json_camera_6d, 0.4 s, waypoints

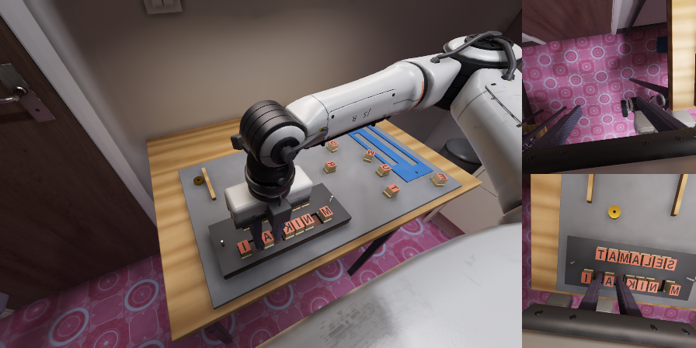R 12 130 433, 0 68 73, 91 -30 28, 32. L -418 194 258, 0 68 73, 90 -31 29, 128. Base. Head -25 47. Camera 461, 0 -68 -73
{"right": {"position": [0.012, 0.130, 0.433], "rotation": [-0.411, -0.666, 0.623, 0.912, -0.300, 0.281], "gripper": 0.032}, "left": {"position": [-0.418, 0.194, 0.258], "rotation": [-0.429, -0.659, 0.618, 0.903, -0.315, 0.292], "gripper": 0.128}, "base": [0.000, 0.000, 0.000], "head": [-0.438, 0.820]}

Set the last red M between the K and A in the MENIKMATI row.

{"right": {"position": [0.013, 0.121, 0.423], "rotation": [-0.412, -0.666, 0.622, 0.911, -0.299, 0.283], "gripper": 0.032}, "left": {"position": [-0.418, 0.194, 0.258], "rotation": [-0.431, -0.660, 0.615, 0.902, -0.319, 0.290], "gripper": 0.128}, "base": [0.000, 0.000, 0.000], "head": [-0.436, 0.820]}
